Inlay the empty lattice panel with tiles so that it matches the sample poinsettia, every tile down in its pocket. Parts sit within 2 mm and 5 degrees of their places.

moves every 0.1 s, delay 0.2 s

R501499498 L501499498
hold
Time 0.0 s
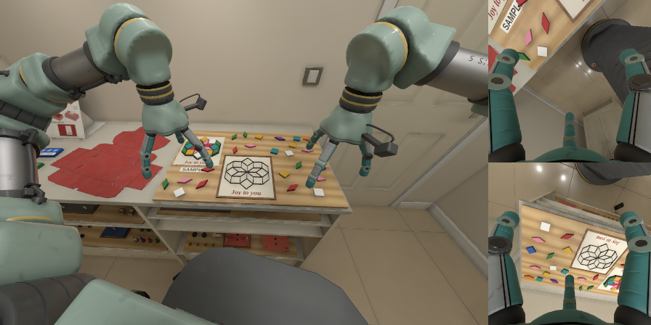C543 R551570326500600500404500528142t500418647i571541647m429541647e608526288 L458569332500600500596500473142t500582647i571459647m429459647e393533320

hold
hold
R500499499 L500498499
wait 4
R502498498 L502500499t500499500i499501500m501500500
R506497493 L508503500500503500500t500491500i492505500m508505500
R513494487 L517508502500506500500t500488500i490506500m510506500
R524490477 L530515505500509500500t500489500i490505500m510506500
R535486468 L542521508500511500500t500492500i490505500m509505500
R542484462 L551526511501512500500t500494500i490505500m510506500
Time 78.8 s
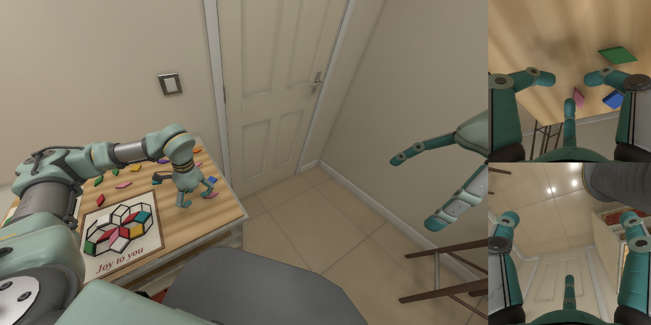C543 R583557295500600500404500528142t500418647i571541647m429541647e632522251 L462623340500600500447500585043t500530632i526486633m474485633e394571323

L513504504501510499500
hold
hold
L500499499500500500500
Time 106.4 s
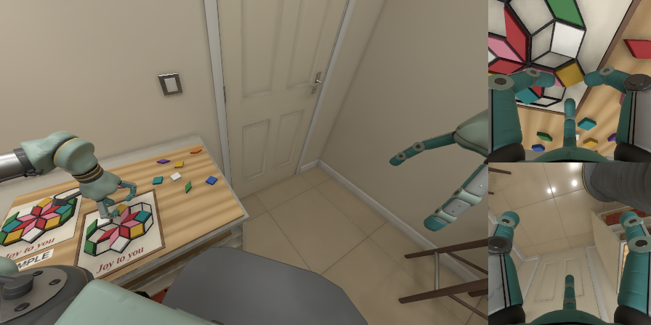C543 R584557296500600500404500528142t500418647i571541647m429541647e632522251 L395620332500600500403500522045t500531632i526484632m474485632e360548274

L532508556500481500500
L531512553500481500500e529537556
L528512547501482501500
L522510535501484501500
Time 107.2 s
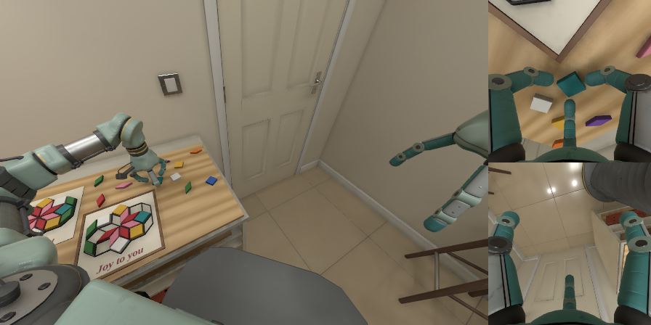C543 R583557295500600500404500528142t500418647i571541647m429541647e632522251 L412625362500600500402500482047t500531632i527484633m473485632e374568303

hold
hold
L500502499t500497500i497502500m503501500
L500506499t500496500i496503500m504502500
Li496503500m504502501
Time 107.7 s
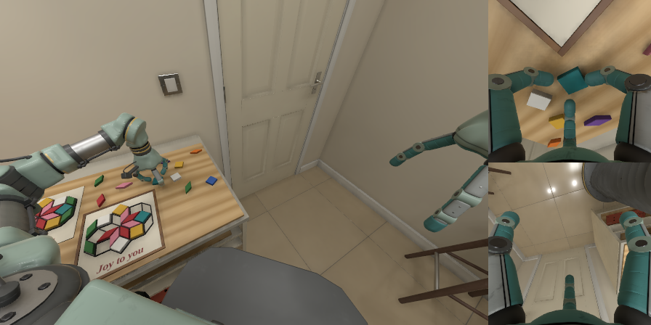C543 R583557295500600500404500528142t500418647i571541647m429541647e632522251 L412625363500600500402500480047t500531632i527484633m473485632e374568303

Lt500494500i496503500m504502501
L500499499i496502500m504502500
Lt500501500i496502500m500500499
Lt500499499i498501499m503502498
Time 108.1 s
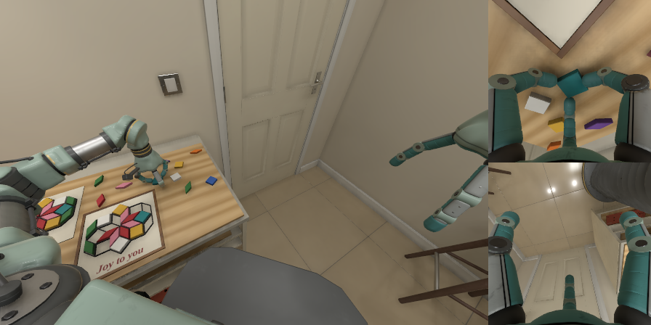C543 R583557295500600500404500528142t500418647i571541647m429541647e632522251 L412627363500600500402500480037t500526633i523487633m477487633e374569303

Li498501498
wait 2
L500494499
L500488498500501500500
L497482491500503500500
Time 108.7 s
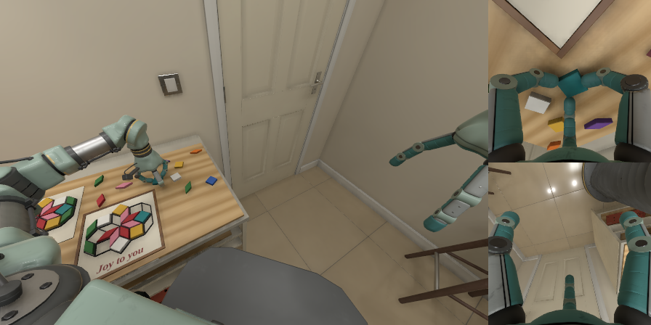C543 R583557295500600500404500528142t500418647i571541647m429541647e632522251 L412627363500600500402500480036t500527632i522487632m477487632e374569303

L493480481500506500500
L486481466500509500500
L480483453500512500500
L475487443500513500500
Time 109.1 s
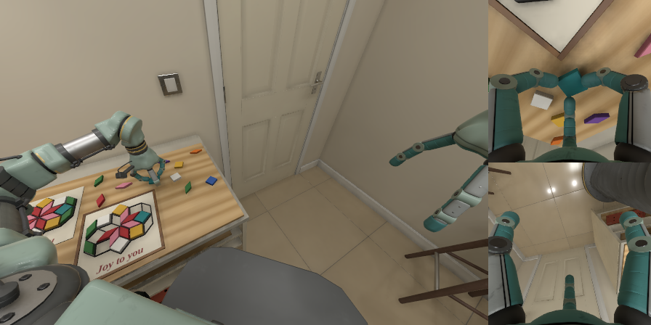C543 R583557295500600500404500528142t500418647i571541647m429541647e632522251 L410621357500600500401500486036t500527633i522487632m478487632e371565298

L473489439500513500500
L473493437499513500500
L473496437499513500500
L474501437499513500500e489458440
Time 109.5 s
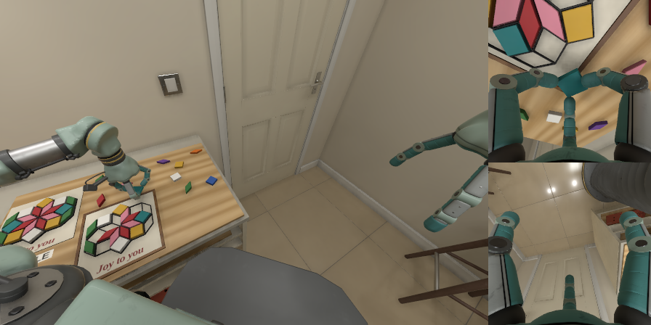C543 R584557295500600500404500528142t500418647i571541647m429541647e633522251 L401618338500600501400500501036t500527633i522487632m478487632e361552280

L474504438500512500500e494463440
L476508443500512500500
L478510449500512500500
L484510461500511500500
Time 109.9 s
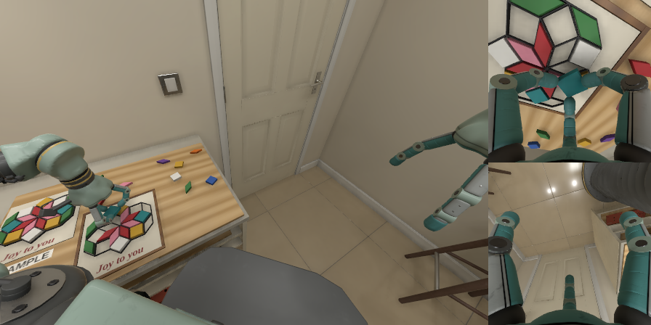C543 R584557296500600500404500528142t500418647i571541647m429541647e632522251 L392619318500600501401500516036t500527633i522487632m478487632e358538259

L489508472500509500500
L494504485499506500500
hold
hold
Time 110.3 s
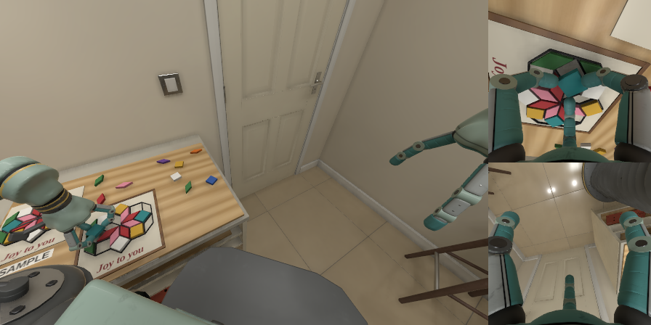C543 R584557296500600500404500528142t500418647i571541647m429541647e632522252 L387622307500600501404500528036t500527633i522487632m478487632e359533250

L500499499500500500500
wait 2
L500500498
L500502499500499500500
L500505499
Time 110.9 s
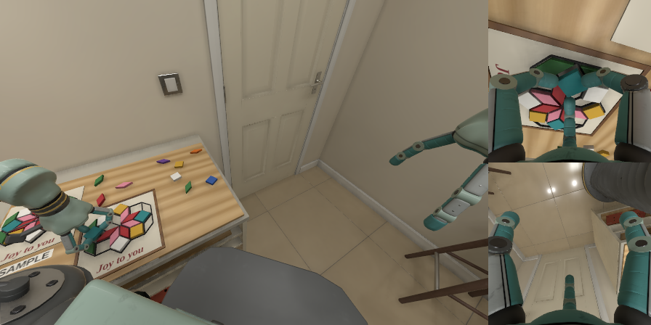C543 R584557296500600500404500528142t500418647i571541647m429541647e632522251 L387622307500600500404500528036t500527633i522487632m478487632e359533250

L501506499
L501505499
hold
hold
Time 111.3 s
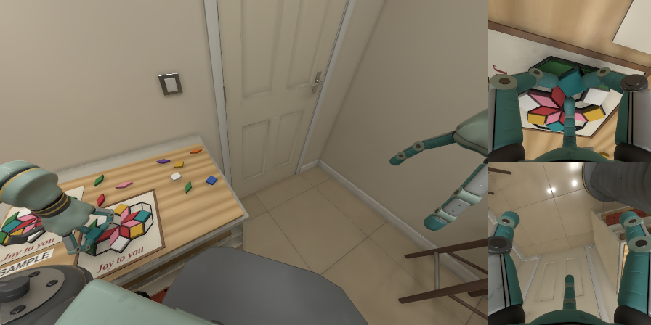C543 R584557296500600500404500528142t500418647i571541647m429541647e632522251 L387624307500600500404500527036t500527633i522487632m478487632e359533250

hold
L500498499m502501499
L500497499t500499500i499500500m501500500
L500493499t500501500i501500500m499500500
L500488500t500503500i502499500m498499500
L500483505500505500500i503498500m497498500
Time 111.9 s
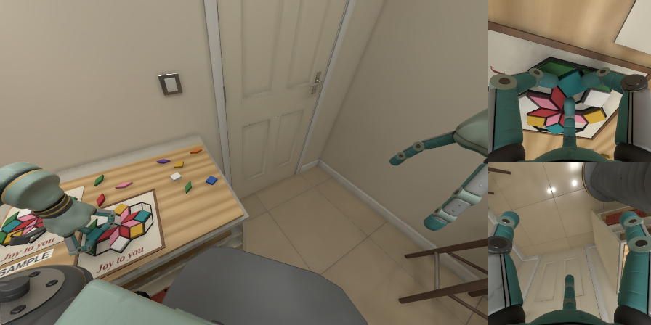C543 R584557296500600500404500528142t500418647i571541647m429541647e632522251 L387625307500600500404500527036t500526633i522487632m477487632e359533250

L499481513500510500500
L497483527500516500500t500501500
L496487539501520500500
L494493548501522500500
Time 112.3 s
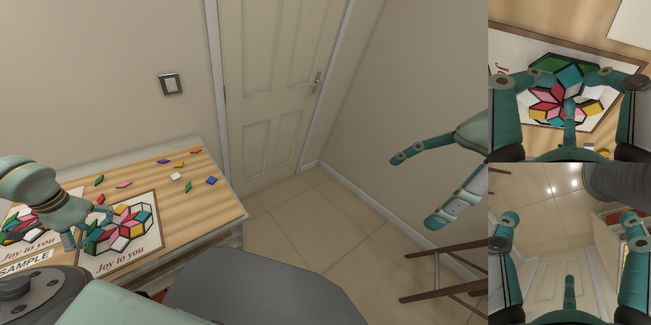C543 R584557296500600500404500528142t500418647i571541647m429541647e632522252 L386620309500600500406500534042t500529633i525485632m475485633e359532252

L494497551500522500500
L494501552500522500500
L494505552500522500500
L493508552501522500500
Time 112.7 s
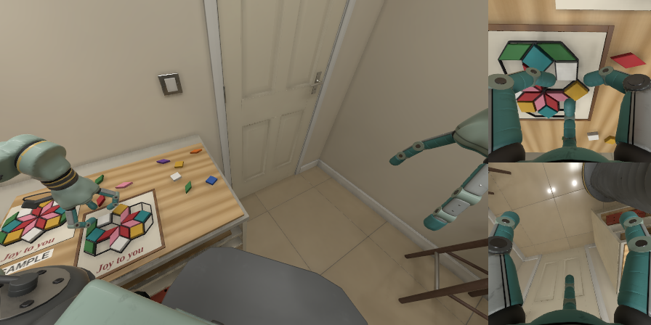C543 R584557296500600500404500528142t500418647i571541647m429541647e632522251 L384617326500600500417500556043t500530633i525485632m474485633e359538265

L494511551501522500500
L495512548501522501500
L496513542501521501500
L497511532501519501500
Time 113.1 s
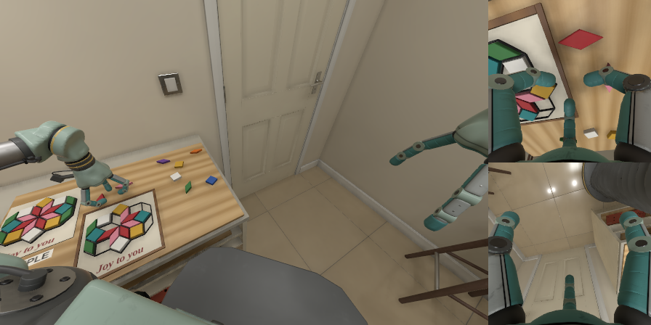C543 R584557296500600500404500528142t500418647i571541647m429541647e632522251 L382621344501600500435501576043t500530633i525485632m474485633e361551279

L498508521501516500500
L499503510
hold
L500499500500501501500
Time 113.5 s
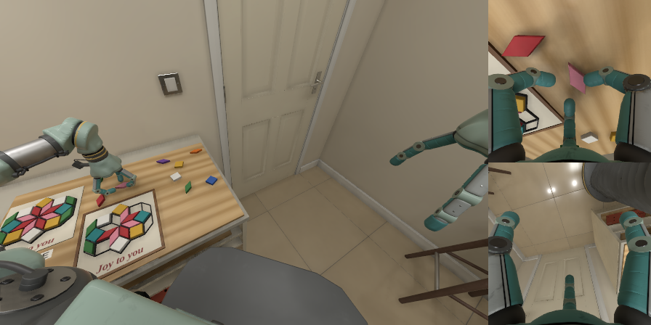C543 R584557295500600500404500528142t500418647i571541647m429541647e633522251 L381625355501600500453500588043t500530633i525485632m474485633e364559286

hold
hold
hold
L500502498500499500500t500495500i497502500m504502500
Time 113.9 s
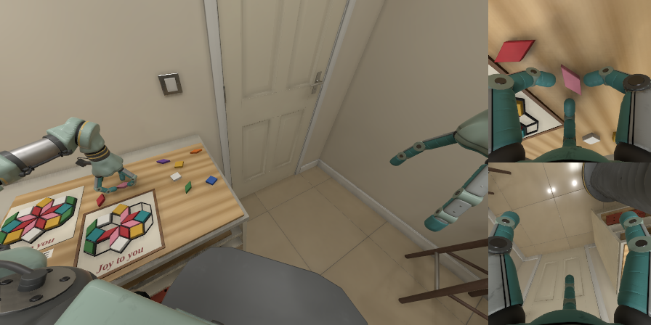C543 R584557296500600500404500528142t500418647i571541647m429541647e632522251 L381625355500600500455500589043t500530633i525485632m474485633e364560287

L500505498t500494500i496502500m504503500
L500505498500498500500i496502500m504503500
Lt500496500i496502500m504503500
Li496503500m504502500
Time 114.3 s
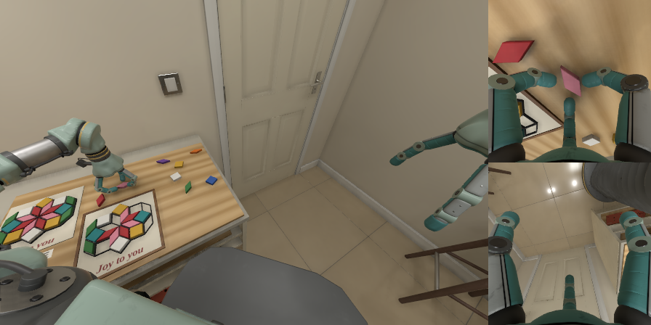C543 R584557296500600500404500528142t500418647i571541647m429541647e632522251 L381626355500600500454500589036t500525633i523487632m477487633e364560287

Lt500497500i496503500m504502500
Lt500497500i496503500m504502500
Lt500497500i496502500m504502500
Lt500501500i499500500m501500500
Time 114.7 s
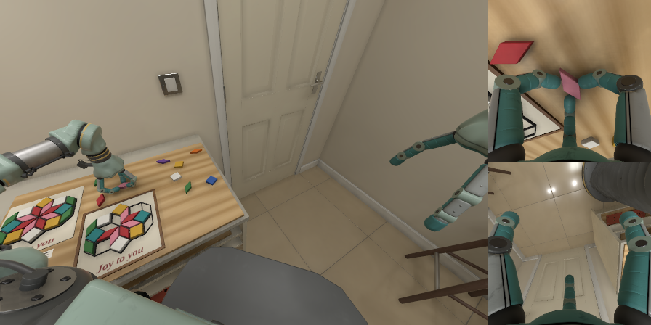C543 R584557296500600500404500528142t500418647i571541647m429541647e632522251 L381627355500600500453500588026t500521633i518490632m482490633e364560287

Lt500499499i497501498m503502498
Li498502498
Lt500497498i497502498
hold
L500497499
L500493499t500498499i498503499m502503498
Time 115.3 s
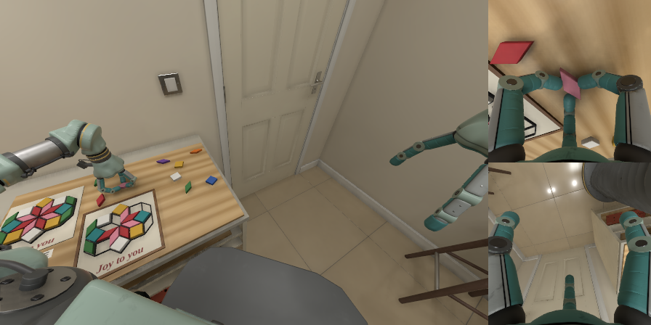C543 R584557296500600500404500528142t500418647i571541647m429541647e632522251 L381627355500600500453500588024t500521632i516490632m483490633e364560287

L501487498501501500500
L503482491501503500500
L505480482500506500500
L508481468500509500500
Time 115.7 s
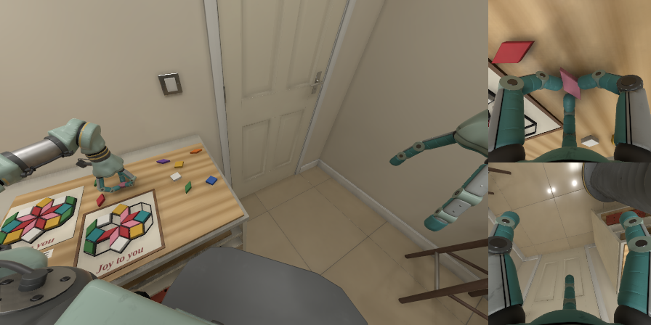C543 R584557296500600500404500528142t500418647i571541647m429541647e633522251 L381624355500600500454500589023t500521632i516490632m484490632e364559286

L511483455500511500500
L514487446500511500500e490463463
L515490442500512499500
L516496441500512499500
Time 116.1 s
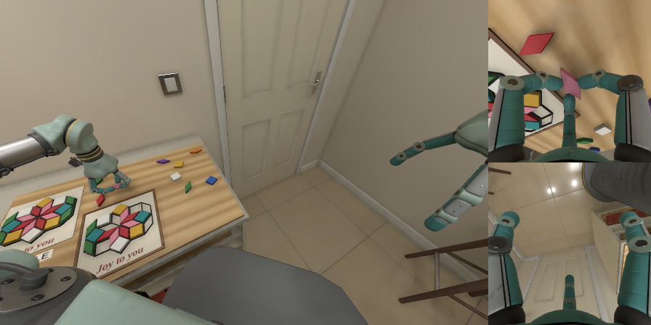C543 R584557295500600500404500528142t500418647i571541647m429541647e633522251 L383619345500600501463499593023t500521632i516490632m484490632e361548276

L515502441499512499500
L515507446499511500500
L513510452499511500500
L510510463500510500500
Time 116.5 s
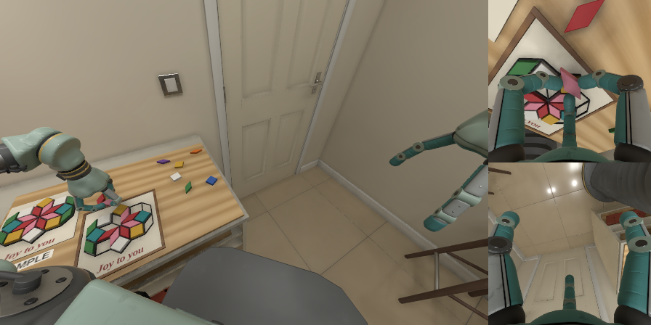C543 R584557296500600500404500528142t500418647i571541647m429541647e633522251 L388619325500600500477500597023t500521632i516490632m484490632e359537263

L507508474500509499500
L504504486
hold
L500499497
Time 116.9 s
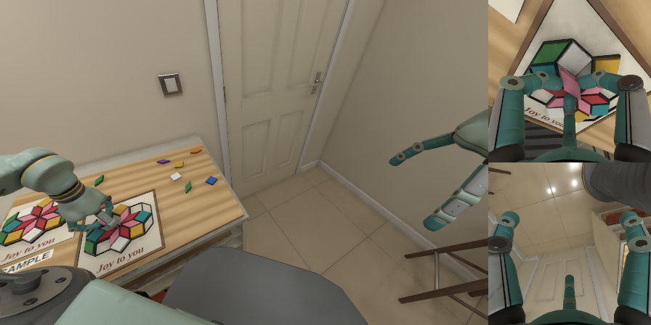C543 R584557296500600500404500528142t500418647i571541647m429541647e632522251 L391622313500600500488500599023t500521632i516490632m484490632e359533258

hold
hold
hold
hold
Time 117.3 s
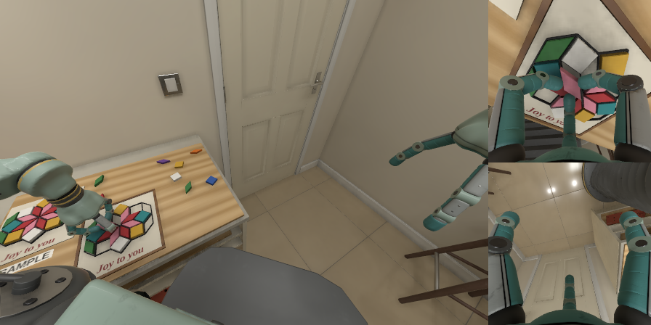C543 R584557296500600500404500528142t500418647i571541647m429541647e632522251 L392623312501600500489500599023t500521632i516490632m484490632e360533257

L500500500
L499503501
L499506501
L500507500
hold
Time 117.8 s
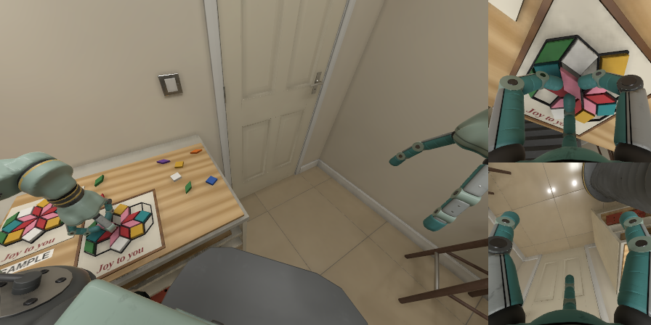C543 R584557296500600500404500528142t500418647i571541647m429541647e632522251 L391624313501600500489500599023t500521632i516490632m484490632e359533258

hold
hold
hold
Lt500499500i500501500m501501500
L500497499t500501500i499500500m501500500
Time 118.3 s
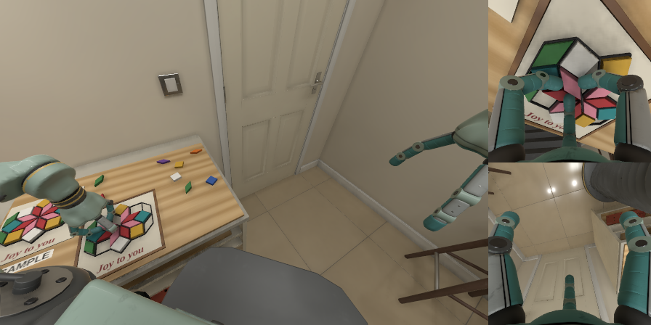C543 R584557296500600500404500528142t500418647i571541647m429541647e632522251 L391625313501600500489500599023t500521632i516490632m484490632e359534259

L500493499t500502500i501499500m499499500
L501488500t500503500i503498500m497499500
L504483506t500504500i504498500m495498500
L508481515t500509500i511495500m490495500e499509510
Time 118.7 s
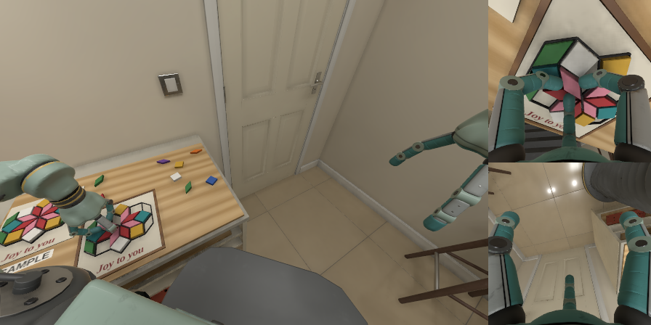C543 R584557296500600500404500528142t500418647i571541647m429541647e633522251 L391624313501600500489500599026t500523633i517489633m483490632e360533258

L515483529500499501500m491495500
L521487542t500505500
L526493551t500501500
L527496555i501499500
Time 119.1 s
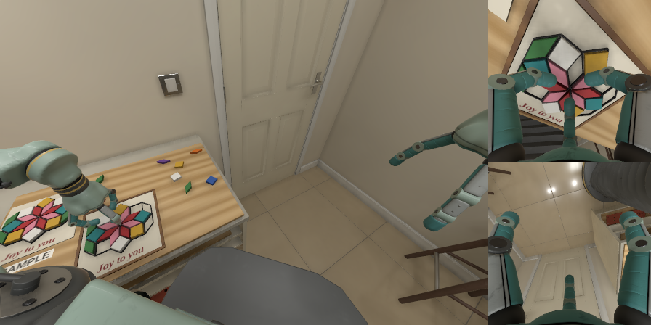C543 R584557296500600500404500528142t500418647i571541647m429541647e632522252 L395618322500600500488500599046t500532633i526485633m474485632e359538265

L528498556
L528498556
L529499556
L529499556
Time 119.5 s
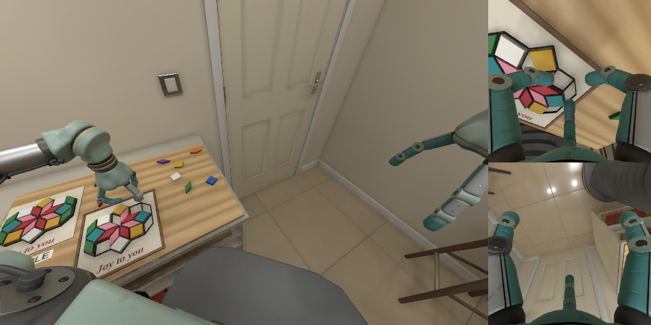C543 R584557296500600500404500528142t500418647i571541647m429541647e632522251 L404618341500600500488500599047t500532633i527484633m473484633e363556284

L530501556
L529504556
L529508555
L528511554
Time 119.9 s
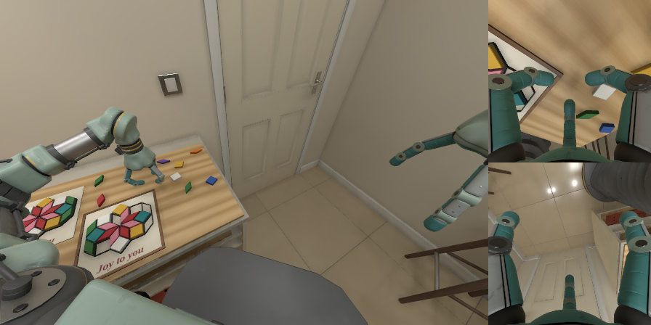C543 R584557295500600500404500528142t500418647i571541647m429541647e632522251 L414618360500600500488500599047t500532633i527484633m473484633e375570303

L526512550e542507542
L523512545501499500500e539501537
L517510534
L512508523
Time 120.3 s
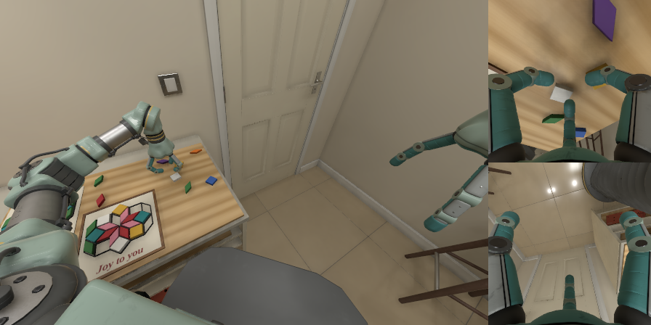C543 R583557295500600500404500528142t500418647i571541647m429541647e632522251 L423623378500600499488501599047t500532633i527484633m473484633e388573318

L506504511
hold
L500499500
L500499499
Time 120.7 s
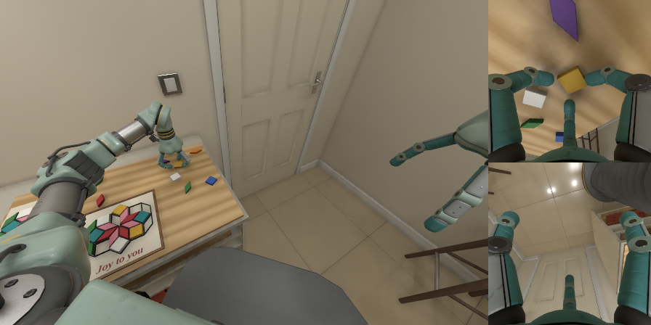C543 R583557295500600500404500528142t500418647i571541647m429541647e632522251 L426625385500600500487500599047t500532633i527484633m473484633e394573322

hold
Lt500497500i496502500m503502500
L500502499t500496500i496503500m504503500
L500505499i496503500
L500505498t500494500i496503500m504502500
Lt500494500i496502500m504502500
